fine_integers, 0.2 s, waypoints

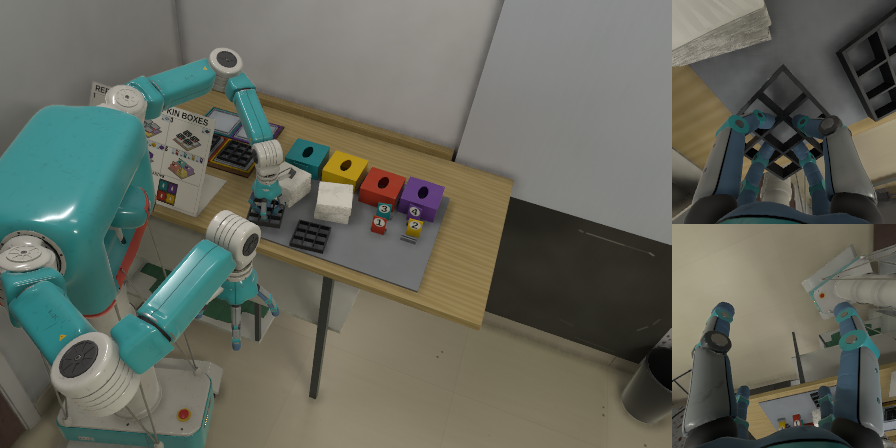R 417 -260 1136, 0 0 -100, -15 99 0, 126, tips 0 -73 124, 73 0 123, 0 73 123, -72 0 123. L 400 300 875, 0 0 -100, 100 -7 0, 31, tips 0 21 124, 23 0 123, 0 -23 124, -22 0 123. Base. Camera 554 -893 2023, 3 71 -70, 99 5 9
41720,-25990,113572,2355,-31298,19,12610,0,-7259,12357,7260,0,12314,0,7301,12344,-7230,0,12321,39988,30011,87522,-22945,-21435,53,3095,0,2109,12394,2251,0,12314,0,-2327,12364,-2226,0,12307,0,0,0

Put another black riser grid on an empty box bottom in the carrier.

41628,-26019,113539,2349,-31313,-57,12570,0,-7158,12365,7118,0,12328,0,7248,12357,-7198,0,12335,39096,34841,92214,-22934,-21424,53,1654,0,1408,12124,1433,0,11986,0,-1228,11972,-1411,0,11977,38,3,-8
